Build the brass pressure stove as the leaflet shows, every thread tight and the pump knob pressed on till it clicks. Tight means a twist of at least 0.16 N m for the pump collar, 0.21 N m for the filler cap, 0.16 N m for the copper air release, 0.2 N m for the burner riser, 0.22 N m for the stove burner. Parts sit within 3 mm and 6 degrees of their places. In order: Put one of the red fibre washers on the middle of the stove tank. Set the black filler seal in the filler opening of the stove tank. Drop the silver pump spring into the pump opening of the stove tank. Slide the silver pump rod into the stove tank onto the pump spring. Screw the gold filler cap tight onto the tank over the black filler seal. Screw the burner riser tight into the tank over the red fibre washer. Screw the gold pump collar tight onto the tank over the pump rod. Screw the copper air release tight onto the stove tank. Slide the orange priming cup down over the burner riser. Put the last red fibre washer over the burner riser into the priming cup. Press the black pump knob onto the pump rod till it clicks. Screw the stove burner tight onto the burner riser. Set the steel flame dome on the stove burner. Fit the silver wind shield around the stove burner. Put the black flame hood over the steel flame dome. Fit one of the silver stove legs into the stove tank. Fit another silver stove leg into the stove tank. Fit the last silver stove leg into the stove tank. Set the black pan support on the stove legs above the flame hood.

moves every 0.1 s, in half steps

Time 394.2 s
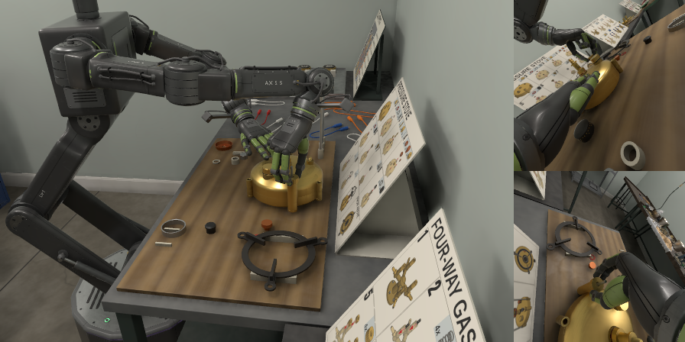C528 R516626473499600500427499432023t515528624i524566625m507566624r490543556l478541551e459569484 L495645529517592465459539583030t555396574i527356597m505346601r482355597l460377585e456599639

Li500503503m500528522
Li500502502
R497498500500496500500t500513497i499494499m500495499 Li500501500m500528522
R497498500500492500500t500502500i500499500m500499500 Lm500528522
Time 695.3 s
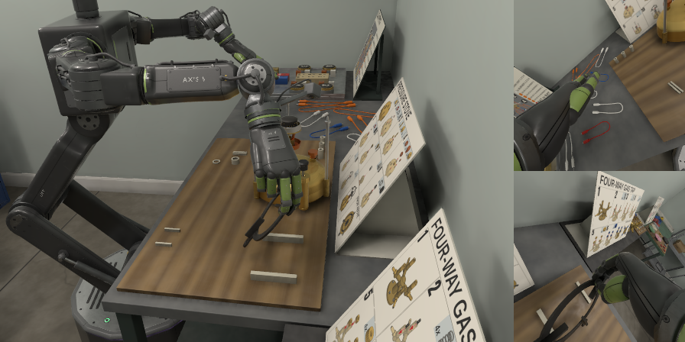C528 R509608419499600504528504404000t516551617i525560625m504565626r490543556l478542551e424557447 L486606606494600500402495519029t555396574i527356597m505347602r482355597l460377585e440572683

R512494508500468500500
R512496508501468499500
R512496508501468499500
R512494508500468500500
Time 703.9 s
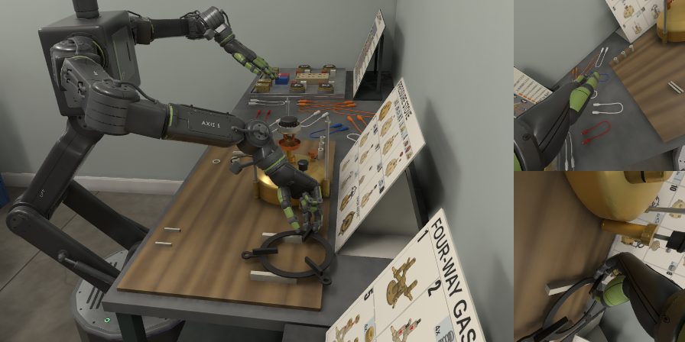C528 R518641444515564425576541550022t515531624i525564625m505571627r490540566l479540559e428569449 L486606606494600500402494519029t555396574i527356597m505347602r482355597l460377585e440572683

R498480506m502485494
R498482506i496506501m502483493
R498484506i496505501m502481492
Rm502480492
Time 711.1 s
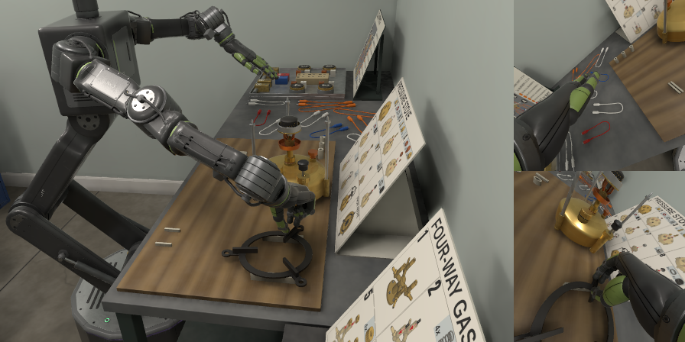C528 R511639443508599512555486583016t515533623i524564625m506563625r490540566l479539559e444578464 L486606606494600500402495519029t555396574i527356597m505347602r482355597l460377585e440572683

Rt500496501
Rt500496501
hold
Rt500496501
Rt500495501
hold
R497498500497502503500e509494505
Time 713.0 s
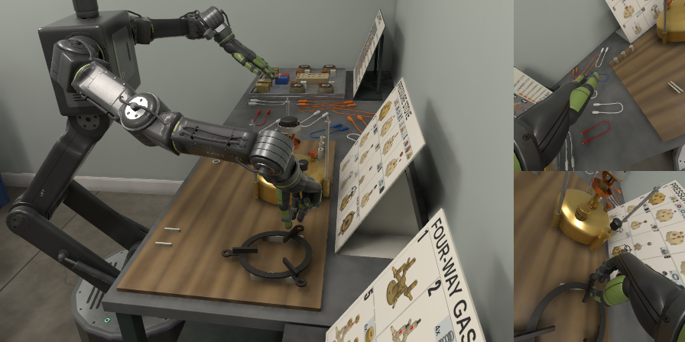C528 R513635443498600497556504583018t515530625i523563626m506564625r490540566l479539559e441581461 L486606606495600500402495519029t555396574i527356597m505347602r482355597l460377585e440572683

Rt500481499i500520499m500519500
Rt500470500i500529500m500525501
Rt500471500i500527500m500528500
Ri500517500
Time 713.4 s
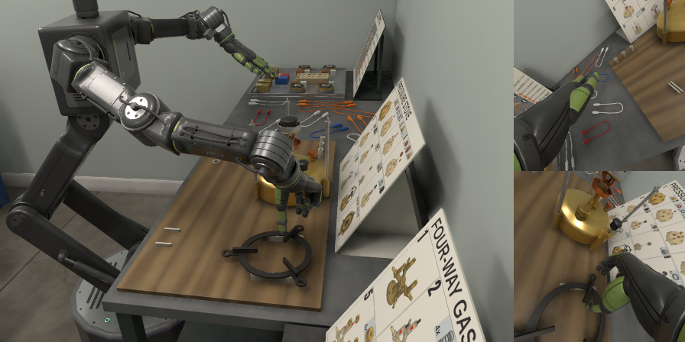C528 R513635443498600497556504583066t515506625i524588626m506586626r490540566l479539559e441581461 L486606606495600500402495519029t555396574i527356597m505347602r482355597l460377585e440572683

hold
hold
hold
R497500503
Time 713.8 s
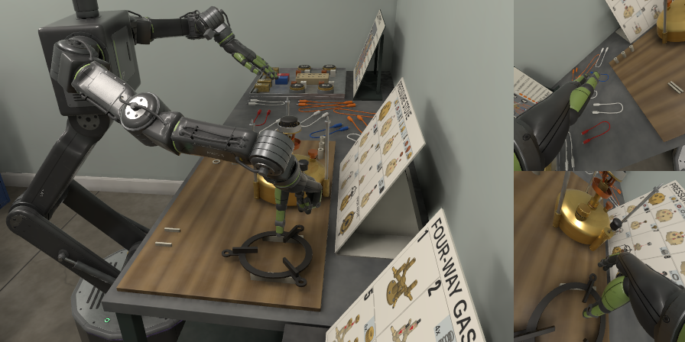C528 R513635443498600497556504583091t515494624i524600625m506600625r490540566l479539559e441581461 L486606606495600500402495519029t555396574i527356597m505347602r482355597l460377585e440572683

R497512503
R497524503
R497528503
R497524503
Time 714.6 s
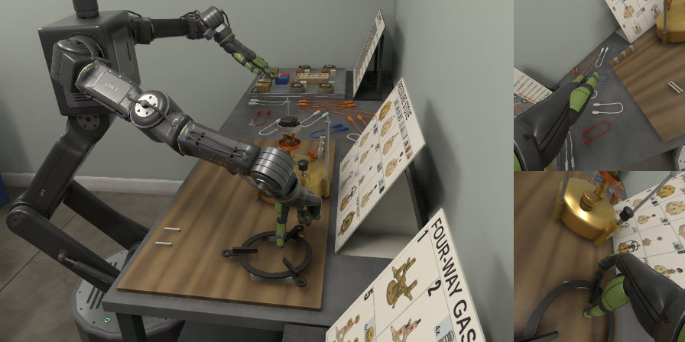C528 R513643444498600497556504583091t515494624i524600625m506600625r490540566l479539559e445580466 L486606606495600500402495519029t555396574i527356597m505347602r482355597l460377585e440572683

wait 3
Rt500505500i500495500m500495500
hold
Rt500504500i500496500m500495500
Rt500504500i500496500m500495500
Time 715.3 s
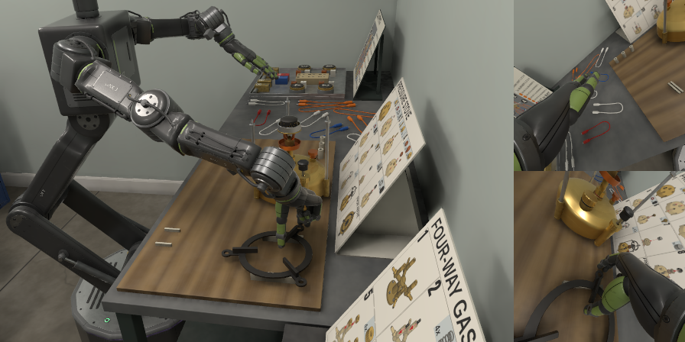C528 R513643444498600497556504583081t515499624i524595626m506595625r490540566l479539559e445580466 L486606606495600500402495519029t555396574i527356597m505347602r482355597l460377585e440572683

Rt500505500i500496500m500495500
Ri500496500m500495500
Rt500504500i500496500m500495500
Rt500499500i500496500m500495500
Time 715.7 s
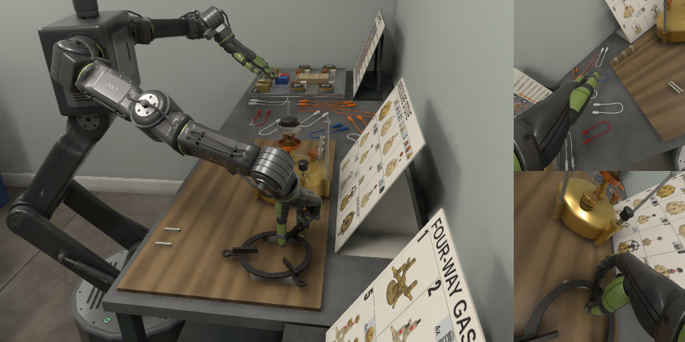C528 R513643444498600497556504583072t515502624i524590625m506588625r490540566l479539559e445580466 L486606606495600500402495519029t555396574i527356597m505347602r482355597l460377585e440572683

Rt500501500i501500500m500499500
Rt500512500i500496500m500495499r500500498l500500499
Rt501523499i499491500m500491499r500500497l501500497
Rt501528498i499487500m500488498r500500497
Rr500500497l501501497
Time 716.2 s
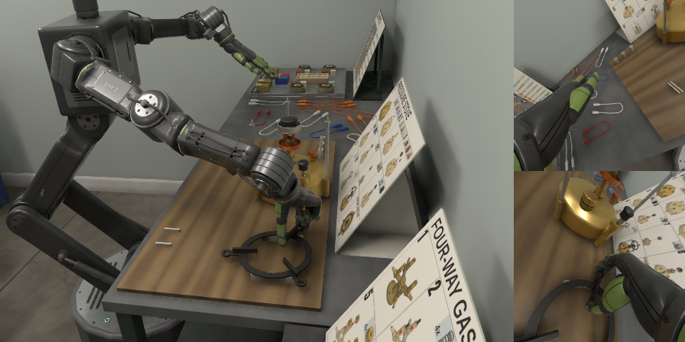C528 R513643443498600497556504583068t515505624i525588625m506588625r490540563l479539557e445580466 L486606606495600500402495519029t555396574i527356597m505347602r482355597l460377585e440572683

Rt501528497i498485499m500486498r500500497
Rr500500497l500500498
R499494504m501486498r500500497l500500498
R499486504t502528497i498487500l500500498
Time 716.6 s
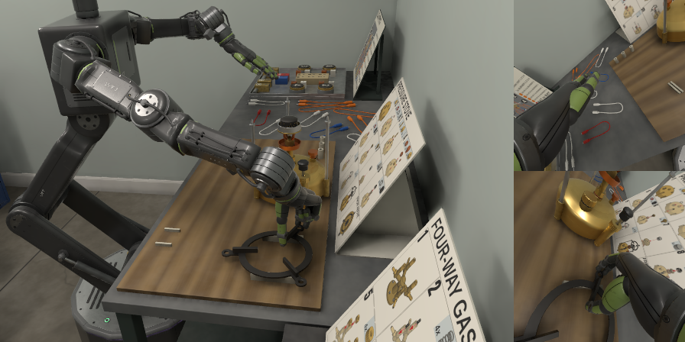C528 R513643444498600497556504583066t515505625i525587625m505586625r490540560l479540554e445580466 L486606606495600500402495519029t555396574i527356597m505347602r482355597l460377585e440572683

R497478503r500501497l500501498
R496472502
R496460502
R496438504r500501499l500501499
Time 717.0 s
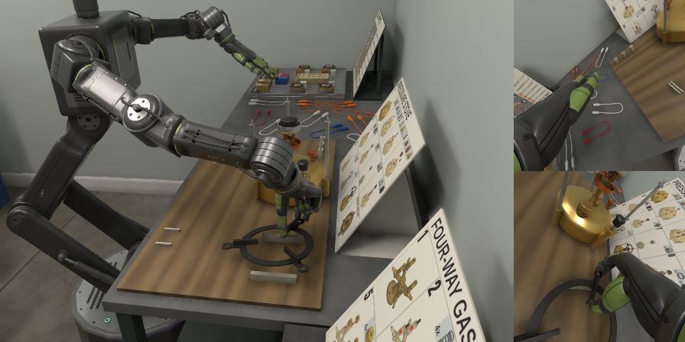C528 R513637444498600497556503583063t516508625i525585626m505586625r490541557l479541552e442581462 L486606606494600500402495519029t555396574i527356597m505347602r482355597l460377585e440572683

R498420511499498501500
R497404521499496501500
R498394533499494501500r499501499l500500499
R498394544499492501500
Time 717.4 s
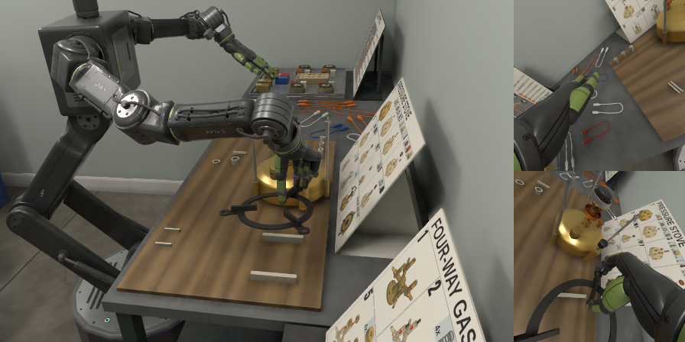C528 R513617448498600497553504585063t516508625i525585626m505586625r490542556l478542551e438578458 L486606606494600500402495519029t555396574i527356597m505347602r482355597l460377585e440572683

R500400557499488501500
R501408568499486501500
R502416579499484501500e515476510
R504428586500482500500
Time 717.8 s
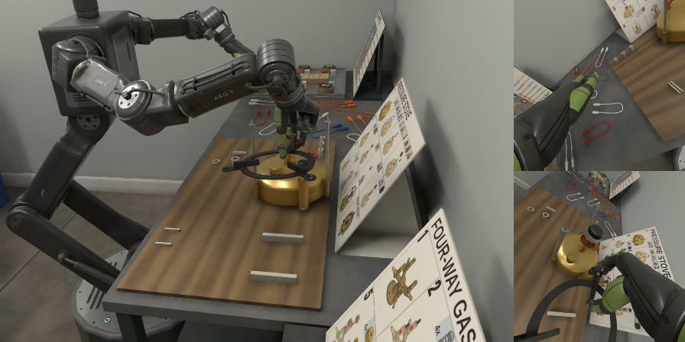C528 R514599463498600496544504590063t516508625i525585626m505586625r490542556l478542551e440573459 L486606606494600500402495519029t555396574i527356597m505347602r482355597l460377585e440572683

R503436593500480500500
R503444602499478501500
R503450605499478501500
R503460605499478501500
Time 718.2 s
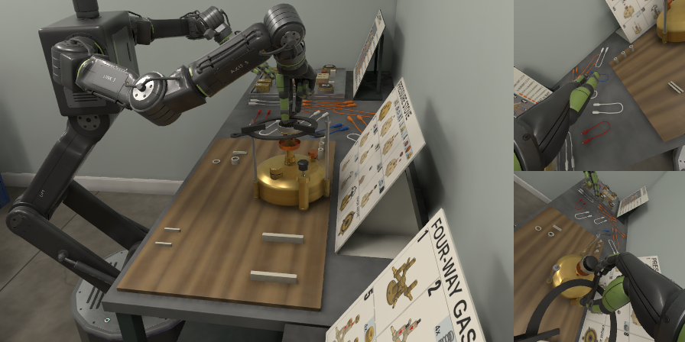C528 R515588484498600496529504596063t516508625i525585626m505587625r490542556l478542551e446571465 L486606606494600500402495519029t555396574i527356597m505347602r482355597l460377585e440572683

R503468605500478500500
R504476610500478500500
R504484610499476501500
R503492602499478501500
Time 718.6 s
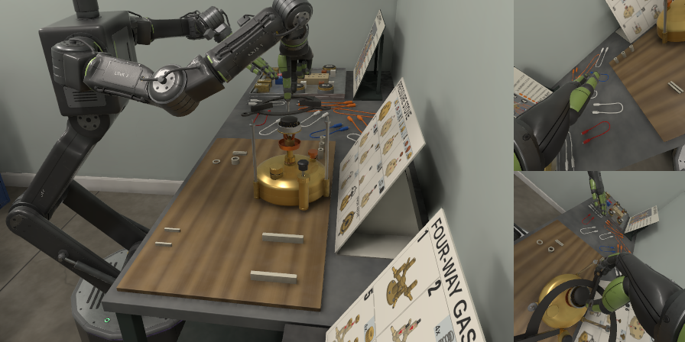C528 R516584507499600496512505599063t516508625i525585626m505587625r490542556l478542551e454570475 L486606606494600500402495519029t555396574i527356597m505347602r482355597l460377585e440572683

R504500586500482500500e522494541
R502510558500488500500e513500528
R499516531500494500500
R498518511500498500500
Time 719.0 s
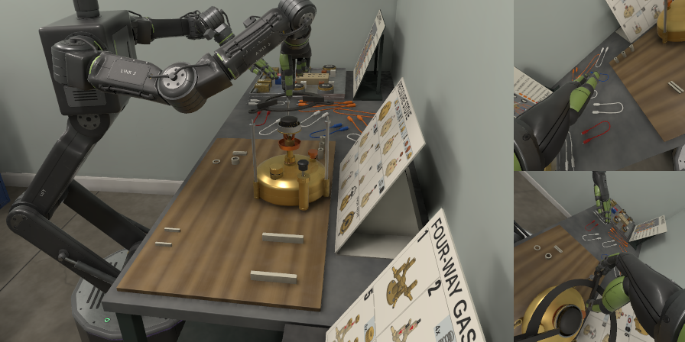C528 R517588518499600496504504600063t516508625i525585626m505587625r490542556l478542551e457571481 L486606607494600500402495519029t555396574i527356597m505347602r482355597l460377585e440572683

R497512503
R497506500
hold
hold
hold
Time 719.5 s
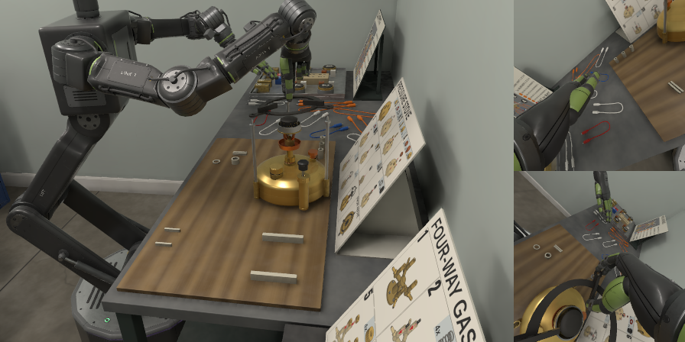C528 R517589518499600496504504600063t516508625i525585626m505587625r490542556l478542551e457573481 L486606606494600500402495519029t555396574i527356597m505347602r482355597l460377585e440572683

R497494500497500500500
hold
R497496500
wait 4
R496496499
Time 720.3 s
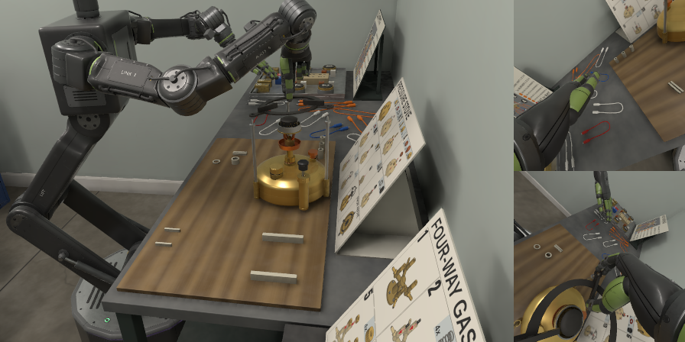C528 R517589518499600496504504600063t516508625i525585626m505587625r490542556l478542551e457572481 L486606606495600500402495519029t555396574i527356597m505347602r482355597l460377585e440572683

hold
hold
hold
R497494497501500501500
R495490493506500505500
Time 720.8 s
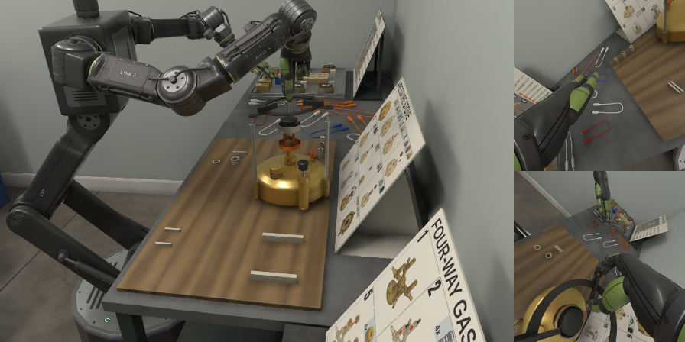C528 R517589518498600497504503600063t516508625i525585626m505587625r490542556l478542551e457572481 L486606607495600500402495519029t555396574i527356597m505347602r482355597l460377585e440572683

R495490493509502508500
R497490495509502508500
R497496497505502507500
R497502500
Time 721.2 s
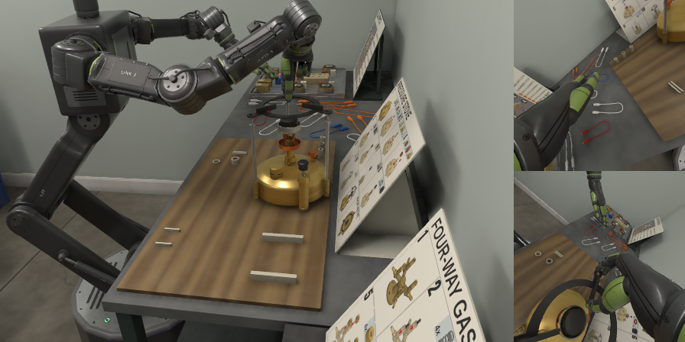C528 R517589517492600504505497600063t516508625i525585626m505587625r490542556l478542551e457572481 L486606606495600500402495519029t555396574i527356597m505347602r482355597l460377585e440572683

R496506502
R497506500
R497506500
R497508500
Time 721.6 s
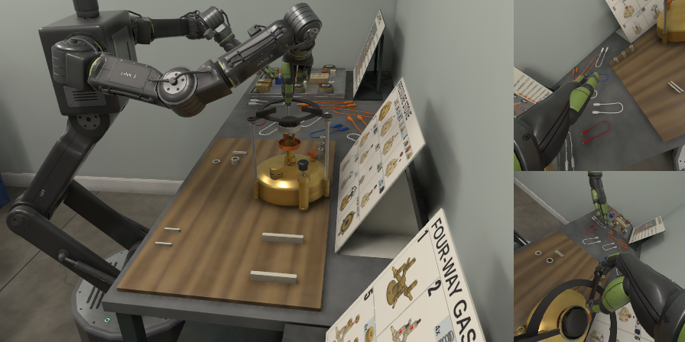C528 R517591517492600503505497600063t516508625i525585626m505587625r490542556l478542551e457573481 L486606606495600500402495519029t555396574i527356597m505347602r482355597l460377585e440572683

R497506500
R497506500
R497504500
R497502500
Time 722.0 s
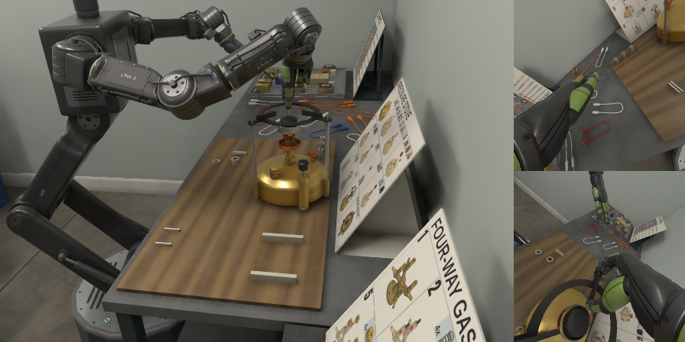C528 R517593517492600503505497600063t516508625i525585626m505587625r490542556l478542551e457575481 L486606606494600500402495519029t555396574i527356597m505347602r482355597l460377585e440572683

hold
hold
R497498500500500500500t500522497i498490499m501488498r500501500
Rt500510500i499496500m501494500
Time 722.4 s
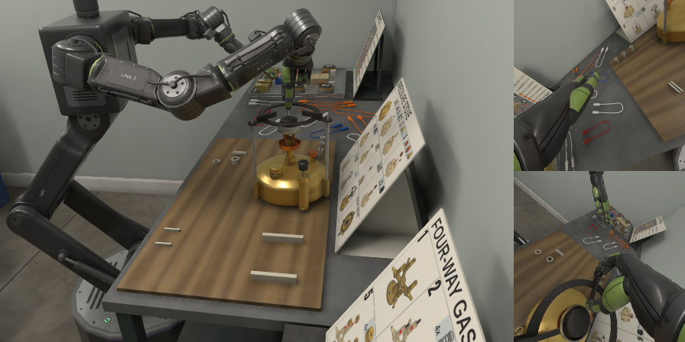C528 R517593517492600504505496600063t515509625i525585626m505587625r490542556l478542551e456575481 L486606606495600500402495519029t555396574i527356597m505347602r482355597l460377585e440572683

R497496500500500500500t500499500i500501500m500501500r500499500
Rt500497500i500503500m500503500r500499500
Rt500495500i500505500m500505500
Rt500488500i500512500m500511500r500499502l500499501
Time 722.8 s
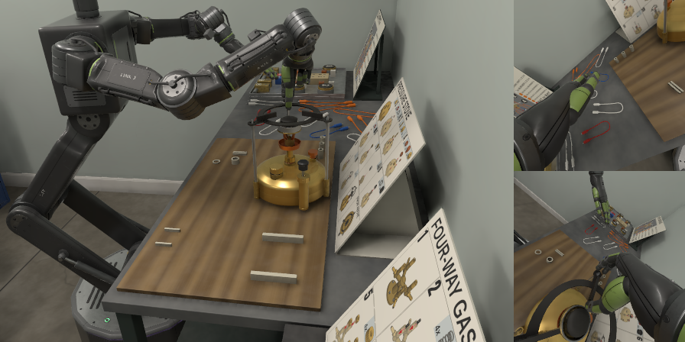C528 R517593517492600504505496600071t515504625i525590626m505591626r490542556l478542551e456575481 L486606607495600500402495519029t555396574i527356597m505347602r482355597l460377585e440572683

Ri499509500m501509500r500499506l501498505
Ri499506499r500499505l501499504
Rl501498504
Rr500500502l500499504
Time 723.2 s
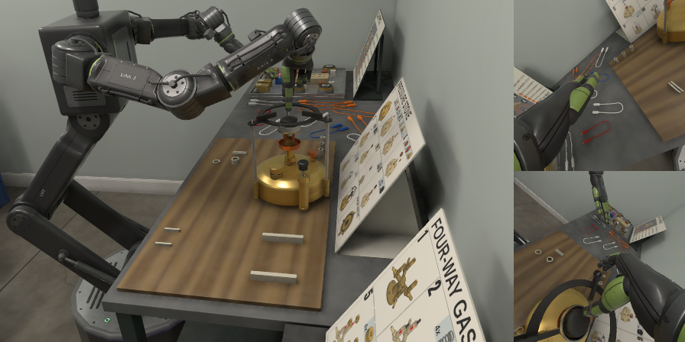C528 R517593517492600504505497600088t515495625i524598625m506599626r490540562l479539556e457575481 L486606607494600500402495519029t555396574i527356597m505347602r482355597l460377585e440572683

Rr500500502
Rr500500502l500501503
Rr500500502l501500502
Rr500500502
Rr500500502
hold
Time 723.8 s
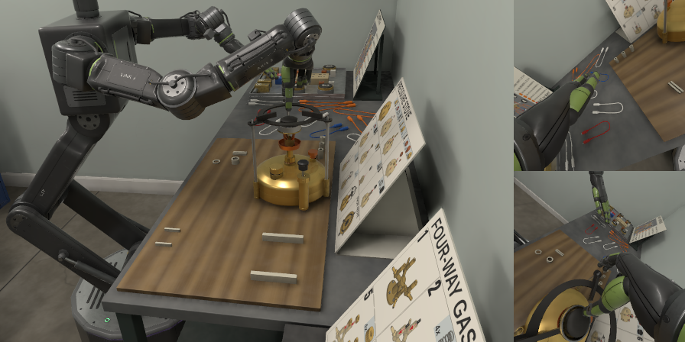C528 R517593517492600504505497600088t515495625i524598625m506599626r490540566l479539560e457575481 L486606606495600500402495519029t555396574i527356597m505347602r482355597l460377585e440572683

R497488500
R496474502
R492456503500504500500
R483444507499510499500e498480490
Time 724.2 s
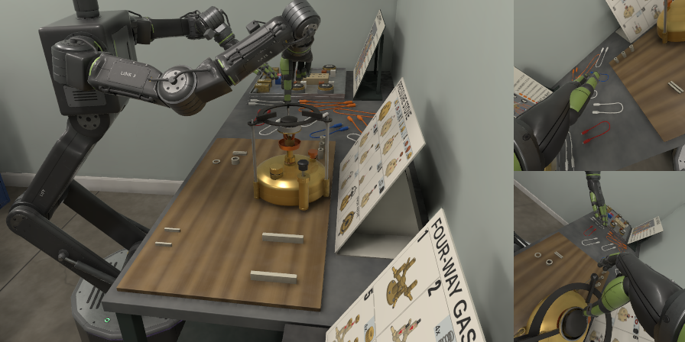C528 R516587517492600504507497600088t515495625i524598625m506599626r490540566l479539560e457572481 L486606607494600500402495519029t555396574i527356597m505347602r482355597l460377585e440572683

R465442512499524499500e479488460
R445452520499540499500e464508441
R428462524497552497500e454518435
R418472529497560497500
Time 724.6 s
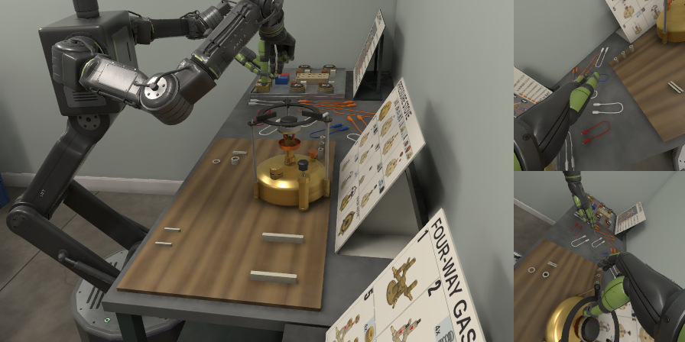C528 R504577522496600503538499593088t515495625i524598625m506599626r490540566l479539560e450573470 L486606606495600500402495519029t555396574i527356597m505347602r482355597l460377585e440572683

R411478533499566499500
R409482536499568499500
R407486538499568499500
R409492536497568500500
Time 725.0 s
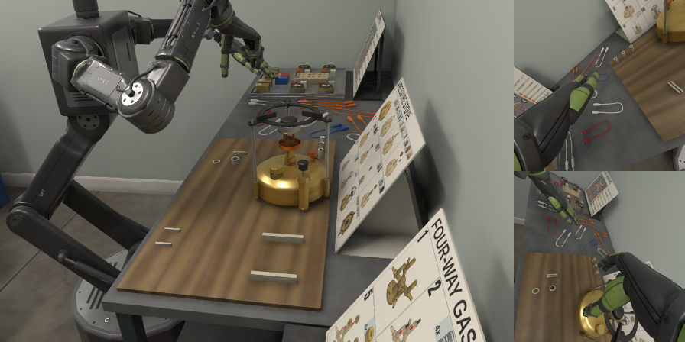C528 R487575528499600503574499568088t515495625i524598625m506599626r490540566l479539560e442573460 L486606606494600500402495519029t555396574i527356597m505347602r482355597l460377585e440572683

R413498535497566500500e503468497
R421504534497560500500e512452505
R435506528497550500500e513442509 Le500502500
R453510520499536499500e507448507
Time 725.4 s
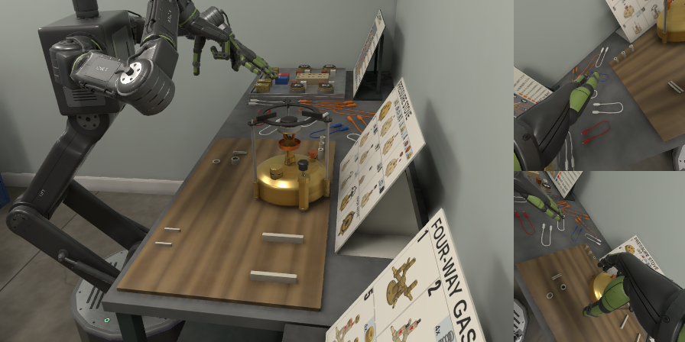C528 R469576536501600500596499526088t515495625i524598625m506599626r490540566l479539560e443563460 L486606607494600500402495519029t555396574i527356597m505347602r482355597l460377585e440572683

R471512512500522500500e503468503
R486506504
R494500500
hold
